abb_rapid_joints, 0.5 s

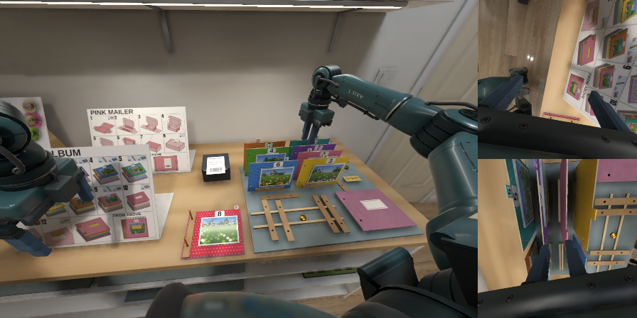R joints 96 60 -86 71 -90 100 -77, 513 -450 211, 0 0 -100, -100 4 0, 26. L joints 132 47 -125 118 -74 83 135, 401 237 219, 6 16 -99, 96 -27 1, 108. Torso joints 370. Base. Camera 111 -29 512, 75 -27 -61, -34 -94 0
T_ROB_R: MoveAbsJ [96.3,60.1,-85.8,71.2,-90.1,100.5,-76.8], vmax, fine, tool0;
T_ROB_R: g_MoveTo 25.9;
T_ROB_L: MoveAbsJ [131.9,47.3,-124.8,117.8,-74.0,83.1,134.8], vmax, fine, tool0;
T_ROB_L: g_MoveTo 108.0;
Set_torso [370.1];
Set_base [0.0,0.0,0.0];

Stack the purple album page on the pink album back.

T_ROB_R: MoveAbsJ [95.7,56.8,-86.1,51.5,-93.2,98.9,-81.9], vmax, fine, tool0;
Set_base [0.1,0.2,0.0];
